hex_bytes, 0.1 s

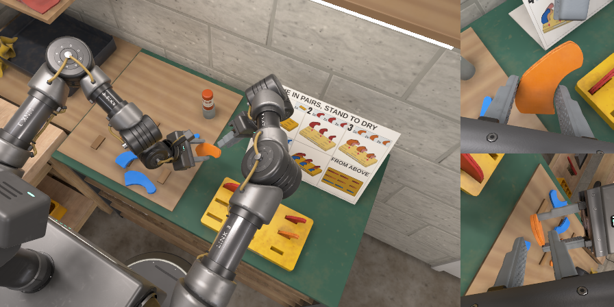R -6 904 480, -67 72 -19, -63 -69 -37, 28. L -79 956 484, 62 69 38, 25 28 -93, 46. Base. Camera 1116, 1 90 44, 100 -1 0

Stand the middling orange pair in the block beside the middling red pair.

8077FF87E7F47F1808BF9800800800800800800A0E800800800
